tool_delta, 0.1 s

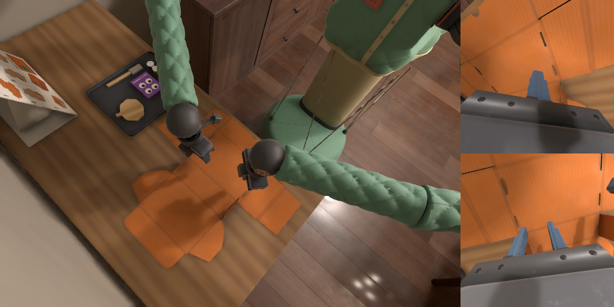R -2 805 370, 23 97 1, 72 -16 -67, 41. L 139 798 302, -8 99 13, 17 15 -97, 0. Base. Camera 866, 10 90 42, 99 -11 0

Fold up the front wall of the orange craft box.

R509514511505514502520 L521475503498503519501 B500500500
